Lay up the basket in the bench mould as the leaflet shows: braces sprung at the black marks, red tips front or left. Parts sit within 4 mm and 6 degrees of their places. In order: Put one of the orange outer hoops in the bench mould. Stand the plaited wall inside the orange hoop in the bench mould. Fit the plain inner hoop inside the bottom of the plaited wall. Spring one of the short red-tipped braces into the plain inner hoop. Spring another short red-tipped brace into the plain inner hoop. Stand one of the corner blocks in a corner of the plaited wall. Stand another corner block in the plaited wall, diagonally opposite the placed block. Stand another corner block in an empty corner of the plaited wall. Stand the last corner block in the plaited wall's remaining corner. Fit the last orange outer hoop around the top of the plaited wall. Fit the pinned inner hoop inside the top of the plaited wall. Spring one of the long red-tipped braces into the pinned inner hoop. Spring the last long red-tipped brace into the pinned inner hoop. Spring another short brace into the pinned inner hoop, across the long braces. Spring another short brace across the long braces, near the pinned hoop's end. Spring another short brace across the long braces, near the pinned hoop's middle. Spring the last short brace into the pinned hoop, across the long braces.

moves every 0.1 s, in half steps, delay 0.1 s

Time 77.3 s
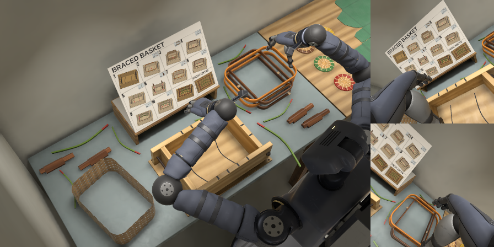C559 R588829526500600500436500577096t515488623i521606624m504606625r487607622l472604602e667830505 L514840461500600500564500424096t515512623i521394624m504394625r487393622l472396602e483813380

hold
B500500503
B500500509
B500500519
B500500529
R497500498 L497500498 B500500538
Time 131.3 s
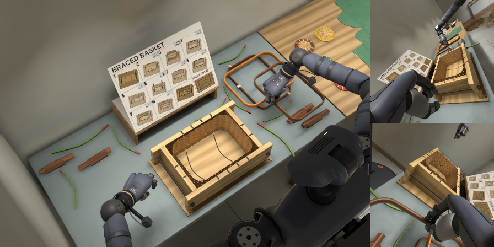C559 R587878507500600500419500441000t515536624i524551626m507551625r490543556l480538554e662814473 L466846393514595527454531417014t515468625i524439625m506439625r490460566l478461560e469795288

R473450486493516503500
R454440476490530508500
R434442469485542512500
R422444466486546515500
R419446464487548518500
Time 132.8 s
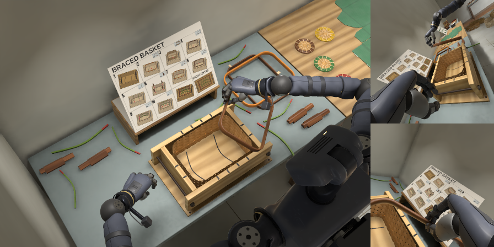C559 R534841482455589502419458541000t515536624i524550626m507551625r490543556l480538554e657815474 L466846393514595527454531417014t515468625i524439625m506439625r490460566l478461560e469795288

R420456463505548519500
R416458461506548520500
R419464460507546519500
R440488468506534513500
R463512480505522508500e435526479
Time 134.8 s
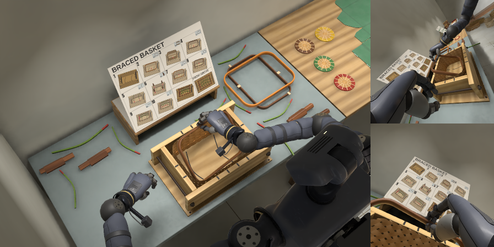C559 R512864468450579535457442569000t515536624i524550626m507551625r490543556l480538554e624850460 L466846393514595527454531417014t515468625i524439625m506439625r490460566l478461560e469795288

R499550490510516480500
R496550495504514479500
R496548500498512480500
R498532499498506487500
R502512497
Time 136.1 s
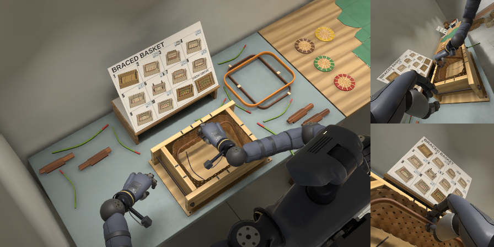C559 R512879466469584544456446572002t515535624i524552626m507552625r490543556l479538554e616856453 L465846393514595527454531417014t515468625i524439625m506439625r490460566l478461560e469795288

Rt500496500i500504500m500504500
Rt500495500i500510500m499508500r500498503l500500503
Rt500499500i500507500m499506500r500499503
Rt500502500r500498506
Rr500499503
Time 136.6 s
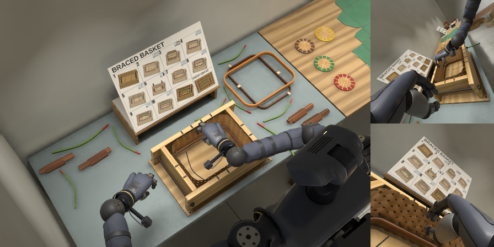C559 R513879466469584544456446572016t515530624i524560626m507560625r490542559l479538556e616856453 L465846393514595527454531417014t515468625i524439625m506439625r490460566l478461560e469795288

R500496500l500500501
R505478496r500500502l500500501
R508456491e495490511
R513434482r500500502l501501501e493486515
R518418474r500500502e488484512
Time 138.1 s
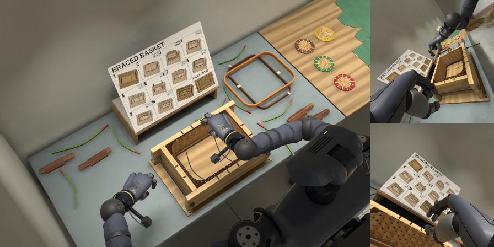C559 R517853460469584544456446572017t515530625i524565626m506559624r490540566l479539559e611851457 L465846393514595527454531417014t515468625i524439625m506439625r490460566l478461560e469795288

Rt500462498i492535497m500488459
Rt501472496i493524495m501496469
R500500500m501500484
Rm501499494
Rm500500495
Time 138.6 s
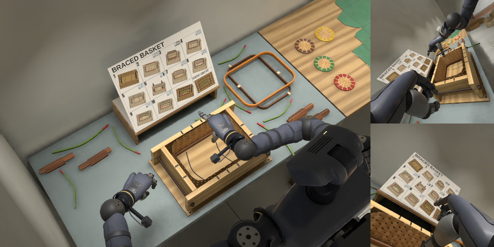C559 R517854460469584544456446572070t515489623i515605624m506543578r490540566l479539559e611851457 L465846393514595527454531417014t515468625i524439625m506439625r490460566l478461560e469795288

R502496501t500504501i500496501
R514476508496502500500t500511501i500489501
R531460519490502496500t500512501i500488501
R558466535488502497500t500512499i500486495
R583482548486502496500t500510494i500487488e581484528
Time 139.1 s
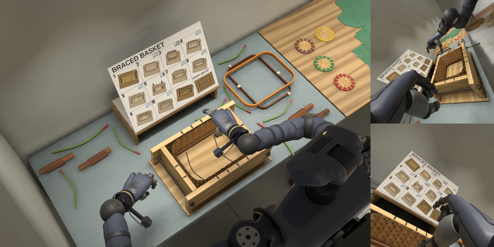C559 R521848462470586541456450574054t515499624i515593625m506543574r490540566l479539559e613849459 L465846393514595527454531417014t515468625i524439625m506439625r490460566l478461560e469795288

R596494554486502496500t500512486i501487483e603480528
R596498554485502498500t501511484i501490487e609476522
R594500553483502497500t501510488i501490494e611472514
R594498553484502495500t501512494i501490499e612464508
R594500553486502496500t501510498i501489500e617454501
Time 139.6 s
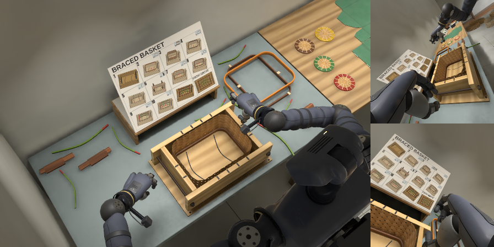C559 R546847477474592528456462582026t517517608i517573608m506543574r490540566l479539559e639844465 L466846393514595527454531417014t515468625i524439625m506439625r490460566l478461560e469795288

R594506553485502498500t501511499i501495500e620446491
R593518552483502497500t500505500i500499500e616440482
R586534550483502497500t499499499i500496498m500500499r500500499l500501499e609436475
R580552546485502498500t500497500i500498500m500500501r500500501l500501500
R573566542485502498500t500501500m500500501r500500501
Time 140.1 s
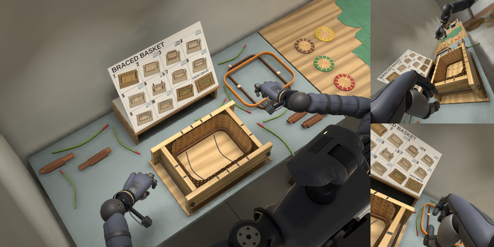C559 R571853490477596515457476587013t517526606i518565607m506543573r490540565l479539559e670829462 L466846393514595527454531417014t515468625i524439625m506439625r490460566l478461560e469795288

R566576538486502496500t501503500r500500501
R558582535486502496500i500499500
R553588532485502498500t500506498i501492497m500500498r500501498l501500499
R551590531485504498500t500501500i500499500m500501500r500501500l500499500
R549590528485504498500t500503499i500497499m500500499r500500499
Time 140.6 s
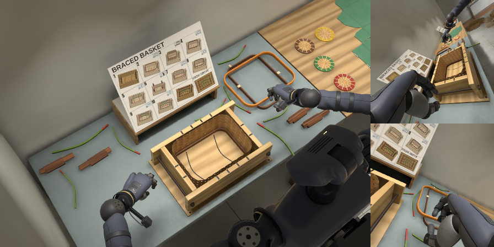C559 R587874500480598502458489590006t517531605i518561607m506543573r490540565l479540559e684819456 L465846393514595527454531417014t515468625i524439625m506439625r490460566l478461560e469795288

R544588524487502499500t500499501i499504501m500500501r500500501l500500501
R532576517488502500500
R517558510491502499500
R507532504
R502510501498500499500t500499500
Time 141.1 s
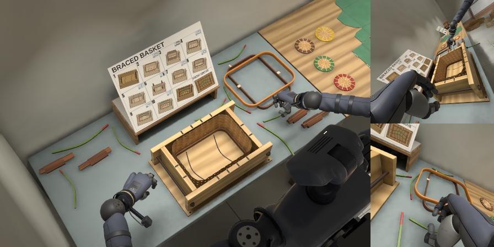C559 R595894504481598492459500591008t517530606i518564607m506543574r490541566l479539560e685821454 L466846393514595527454531417014t515468625i524439625m506439625r490460566l478461560e469795288

R500500500
hold
R499504502
R497526505
R496552510
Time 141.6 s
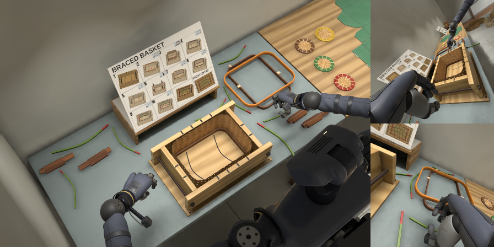C559 R595895504481598491459500591009t517530606i518564607m506543574r490541566l479539560e684822454 L466846393514595527454531417014t515468625i524439625m506439625r490460566l478461560e469795288

R498566508
R500566504e482536496
R500554500e484528495
R500538500e489522495
R500522500e493514496
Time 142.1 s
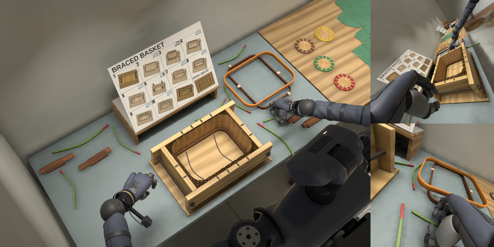C559 R595911506481598491459500591009t517530606i518564607m506543574r490541566l479539560e680831453 L465846393514595527454531417014t515468625i524439625m506439625r490460566l478461560e469795288

Re498506499
hold
hold
Rt500504500i500496500
Rt500505500
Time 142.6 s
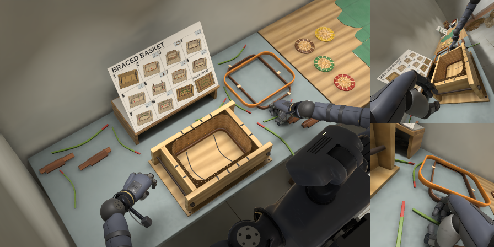C559 R595913506481598491459500591009t517530606i518564607m506543574r490541566l479539560e679833453 L465846393514595527454531417014t515468625i524439625m506439625r490460566l478461560e469795288

Ri500495500
Ri500495500
Ri500495500
Rt500501500i500495500
Rt500502500i500495500
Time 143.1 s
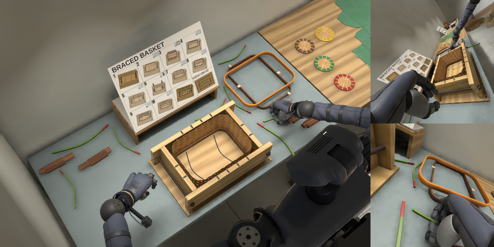C559 R595913506481598491459500591000t517535606i518557608m506543574r490541566l479539560e679833453 L465846393514595527454531417014t515468625i524439625m506439625r490460566l478461560e469795288

Rt500503500i501495500
Rt500503500i500495499
Rt501502499i501497498
Rt501509494i502491493m500500498r500500497l500500498
Rt502515490i503486489m500500497l501500497
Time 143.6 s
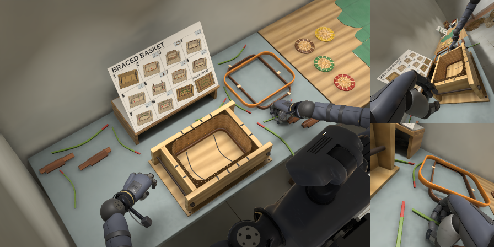C559 R595913506481598491459500591000t518536606i519554608m506543574r490541566l479539560e679833453 L465846393514595527454531417014t515468625i524439625m506439625r490460566l478461560e469795288

R500498500t502516490i503484489m500500497r500500497
R501492498t502517490i503483489m500500497r500500497l501501497
R500482500m500500497r500500497
R500470500t502517489m500500497r500500497l500500498
R500462500m500500497r500500497l500500498
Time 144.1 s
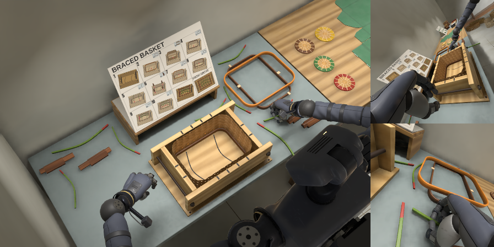C559 R595910506481598491459500591000t518537606i519552608m506543569r490541561l479540555e680832453 L465846393514595527454531417014t515468625i524439625m506439625r490460566l478461560e469795288

R500460500
R498464499m500500497r500501497l500501498
R500478500
R500492500
Rm500501498r499501498l500501498
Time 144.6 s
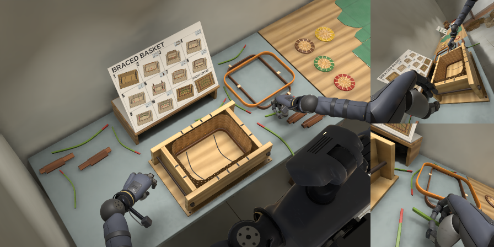C559 R595902506481598491459500591000t518537606i519552608m506543565r490541558l479541553e682827454 L465846393514595527454531417014t515468625i524439625m506439625r490460566l478461560e469795288

hold
Rl502498502
Rl501498502
Rl501498502
Rl501498502
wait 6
R499478497500490500500
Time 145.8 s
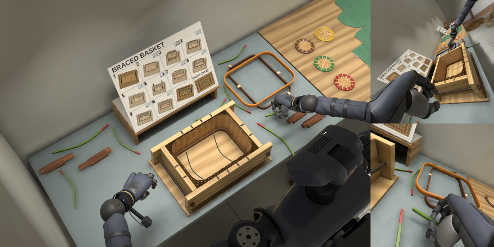C559 R595902506481598491459500591000t518537606i519552608m506544563r490542556l479538554e682827454 L465846393514595527454531417014t515468625i524439625m506439625r490460566l478461560e469795288

R496458495500478500500
R494454491500464500500
R492462486499452502500
R491464485499446502500
R489466487497446501500
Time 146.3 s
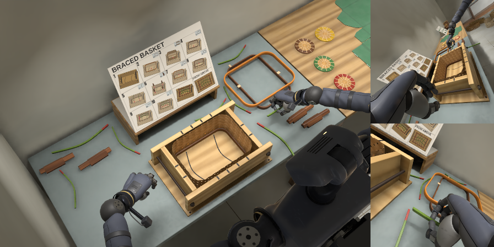C559 R593893503484598486434500575000t518537606i519552608m506544563r490542556l479538554e684819457 L465846393514595527454531417014t515468625i524439625m506439625r490460566l478461560e469795288

R488468485497446501500
R487468483499444502500
R486468480499444502500
R486466480497444501500
R486466480497446501500
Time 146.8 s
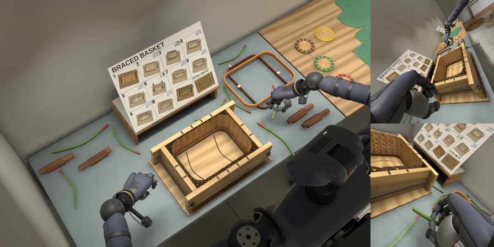C559 R590884498493597479406501534000t518537606i519552608m506544563r490542556l479538554e682817460 L466846393514595527454531417014t515468625i524439625m506439625r490460566l478461560e469795288

R486468480497446501500
R485470482497446501500
R485470479498446499500
R483470478498446499500
R484470476497446498500e450508528
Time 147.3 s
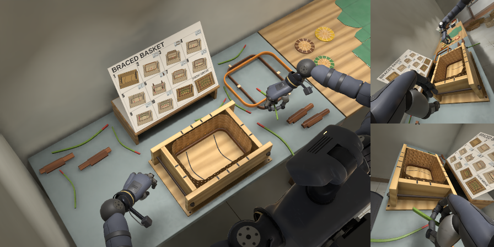C559 R587875493505597476401501484000t518537606i519552608m506544563r490542556l479538554e673822464 L466846393514595527454531417014t515468625i524439625m506439625r490460566l478461560e469795288

R484472476497446498500
R483474473498446499500
R483476471499446497500
R483478471499446497500
R480480471499446497500
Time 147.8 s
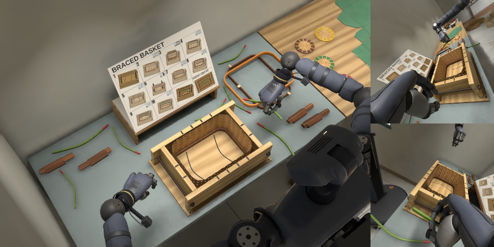C559 R583868486517597480421502438000t518537606i519552608m506544563r490542556l479538554e659824471 L466846393514595527454531417014t515468625i524439625m506439625r490460566l478461560e469795288

R479482469499446497500
R480484467499446497500
R481486465499446497500e447488517
R480490464499446497500e450474521
R480492464499446497500e450468521
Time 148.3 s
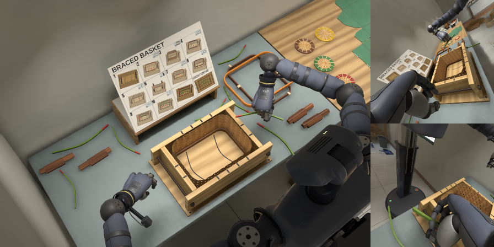C559 R578864477527596492462503408000t518537606i519552608m506544563r490542556l479538554e644824475 L465846393514595527454531417014t515468625i524439625m506439625r490460566l478461560e469795288

R480496464498446499500e449468518
R480496464498448499500e448466515
R480498464499448497500e448466513
R481500462501446498500e444466511
R481500462501446498500e444464508
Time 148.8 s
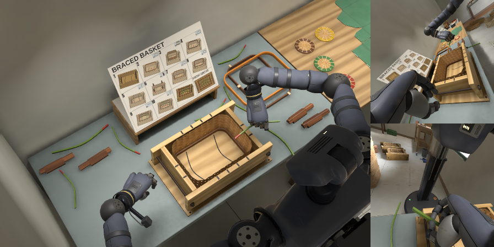C559 R573863468529595506511502401000t518537606i519552608m506544563r490542556l479538554e631815480 L465846393514595527454531417014t515468625i524439625m506439625r490460566l478461560e469795288

R481500462501448498500e445458506
R481500462501448498500e444456503
R482500463501446498500e442456500
R482498463501446498500e438458495
R481498465501446498500e435450491
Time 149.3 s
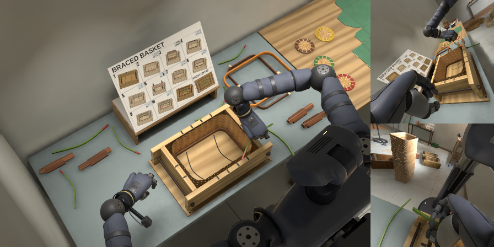C559 R568863459524595521558503419000t518537606i519552608m506544563r490542556l479538554e615804481 L465846393514595527454531417014t515468625i524439625m506439625r490460566l478461560e469795288

R481500465500446500500e437448487
R482500463500448500500e438448483 Le500498500
R482500463503448499500e435450476
R484500465503446499500e437458473
R484498465500446500500e442454469
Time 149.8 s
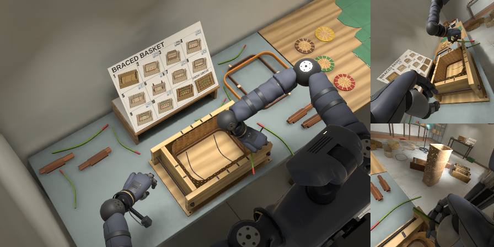C559 R563863450512594532590503457000t518537606i519552608m506544563r490542556l479538554e598791476 L465846393514595527454531417014t515468625i524439625m506439625r490460566l478461560e469795288

R484500465500446500500e446462469
R484500465502448501500e451480470
R483502466502448501500
R485508467502446501500
R485514470502448501500
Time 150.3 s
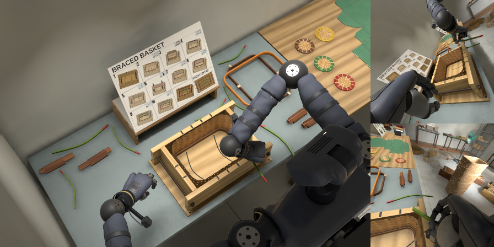C559 R558864440495594535600504505000t518537606i519552608m506544563r490542556l479538554e584783468 L465846393514595527454531417014t515468625i524439625m506439625r490460566l478461560e469795288

R491524480500458500500
R495532490500470500500
R500522496500484500500
R501508498
hold
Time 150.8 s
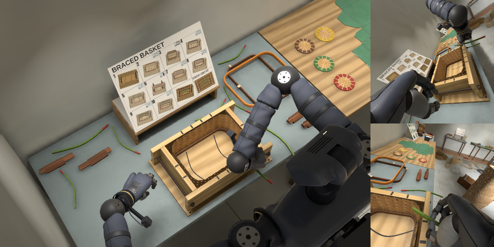C559 R556869436485593532594504534000t518537606i519552608m506544563r490542556l479538554e578786464 L465846393514595527454531417014t515468625i524439625m506439625r490460566l478461560e469795288

hold
B501500500
B508500500
B522500500
R497502505500500500500 B537500500
B549500500
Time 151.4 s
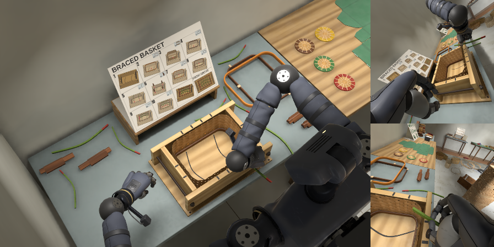C559 R554869439484593533594504534000t518537606i519552608m506544563r490542556l479538554e576786468 L464845395514595528454531417014t515468625i524439625m506439625r490460566l478461560e467795291

R495504509 B556500500
B558500500
B555500500
B547500500
B535500500
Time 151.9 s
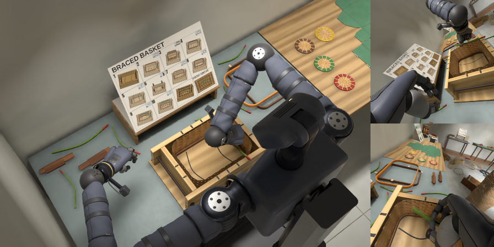C559 R536869463485593532594504534000t518537606i519552608m506544563r490542556l479538554e559786490 L446846420515595527454531417014t515468625i524439625m506439625r490460566l478461560e450795314

B521500499
hold
hold
hold
hold
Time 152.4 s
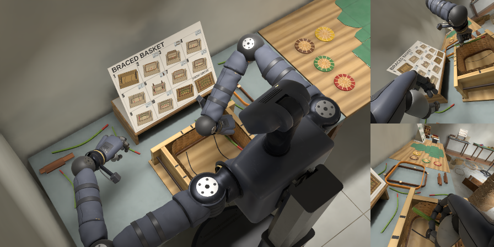C559 R530869471485593532594504534000t518537606i519552608m506544563r490542556l479538554e553786499 L440846428515595527454531417014t515468625i524439625m506439625r490460566l478461560e444795323

hold
R495502509504502490500
R494506510507502481500
R496540507507502485500e481550489
R497578501505500496500e491584495
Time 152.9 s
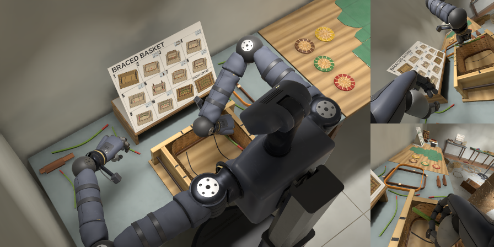C559 R530870472491593535594497533000t518537606i519552608m506544563r490542556l479538554e551787497 L440846428514595527454531417014t515468625i524439625m506439625r490460566l478461560e444795322

R501598498503500502500e504606498
R503600499504500505500e512606496
R504596498e513598489
R503590495e508578484
R502564497497498498500
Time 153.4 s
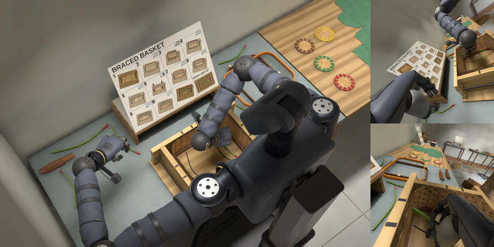C559 R530894472492592538595495532000t518537606i519552608m506544563r490542556l479538554e551813495 L440846428514595527454531417014t515468625i524439625m506439625r490460566l478461560e444795322

R502538497491498495500
R503522495490502494500
R506516490490504494500
R506510487491504495500
R506506487492504498500
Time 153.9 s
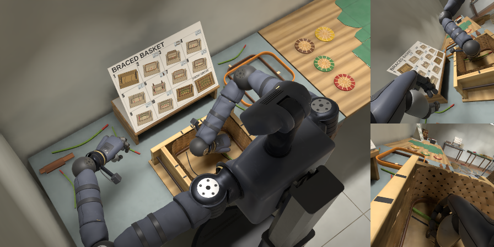C559 R531905470497595532595492531000t518537606i519552608m506544563r490542556l479538554e552821493 L440846428514595527454531417014t515468625i524439625m506439625r490460566l478461560e444795322

R504504490492504498500
R503506495493502496500
R505510496490500494500
R504514498488500493500
R503516499488500493500
